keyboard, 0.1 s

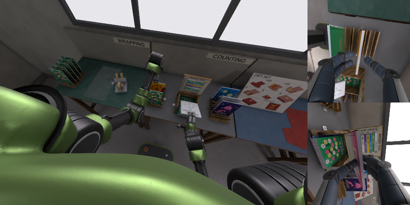R 258 682 263, 24 21 95, 6 -98 20, 0, tips 0 -9 144, 12 8 147, -12 9 146. L 24 653 558, -3 99 -12, 20 12 97, 25, tips 0 22 145, 12 -20 146, -12 -20 147. Base. Camera 1693, 0 88 47, 100 0 0

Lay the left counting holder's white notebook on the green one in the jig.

R> x1 L> w1
